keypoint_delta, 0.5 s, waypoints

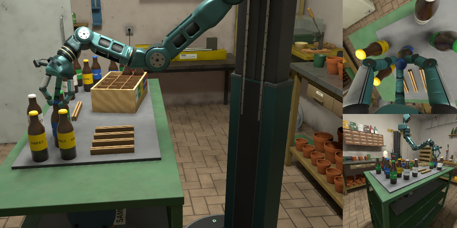R -401 387 1131, -20 96 -21, 67 29 68, 20, tips 0 -17 150, 17 10 151, -16 9 150. Base. Camera 1422, 0 36 93, 100 1 0

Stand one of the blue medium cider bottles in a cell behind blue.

R504471504509504511489495491t500522487i469482476m530483478 B500500500
